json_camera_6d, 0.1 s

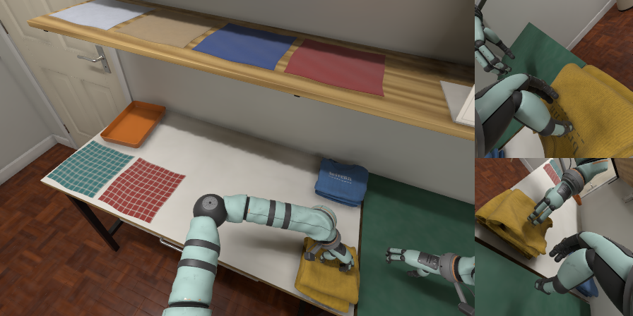R 460 306 682, 1 56 83, -78 -52 36, 43, tips 13 11 105, 18 67 105, 3 67 105. L 291 325 739, -6 67 74, -94 -30 19, 44, tips 13 -11 104, 18 -67 105, 3 -68 105. Base. Camera 1641, 5 -67 -74
{"right": {"position": [0.460, 0.306, 0.682], "rotation": [-0.627, 0.648, -0.433, -0.779, -0.516, 0.355], "gripper": 0.043, "thumb": [0.013, 0.011, 0.105], "index": [0.018, 0.067, 0.105], "middle": [0.003, 0.067, 0.105]}, "left": {"position": [0.291, 0.325, 0.739], "rotation": [-0.348, 0.681, -0.644, -0.936, -0.295, 0.194], "gripper": 0.044, "thumb": [0.013, -0.011, 0.104], "index": [0.018, -0.067, 0.105], "middle": [0.003, -0.068, 0.105]}, "base": [0.000, 0.000, 0.000]}

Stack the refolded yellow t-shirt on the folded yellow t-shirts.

{"right": {"position": [0.461, 0.301, 0.678], "rotation": [-0.671, 0.610, -0.421, -0.741, -0.552, 0.382], "gripper": 0.044, "thumb": [0.013, 0.011, 0.105], "index": [0.018, 0.067, 0.105], "middle": [0.004, 0.068, 0.105]}, "left": {"position": [0.293, 0.335, 0.746], "rotation": [-0.349, 0.679, -0.646, -0.936, -0.291, 0.199], "gripper": 0.044, "thumb": [0.013, -0.011, 0.104], "index": [0.018, -0.067, 0.105], "middle": [0.003, -0.067, 0.105]}, "base": [0.000, 0.000, 0.000]}
